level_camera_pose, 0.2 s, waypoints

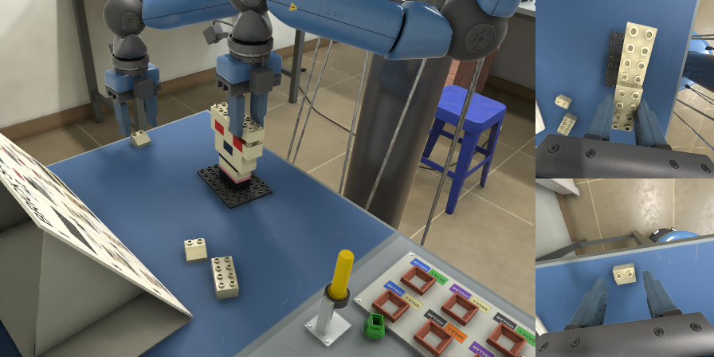R -237 494 832, 0 100 0, 71 0 70, 52. L -10 392 680, 0 100 0, 82 0 57, 31. Base. Camera 539, 4 59 80, 100 -7 0
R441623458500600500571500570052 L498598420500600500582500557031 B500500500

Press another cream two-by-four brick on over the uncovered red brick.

L497599420500600500582500557000
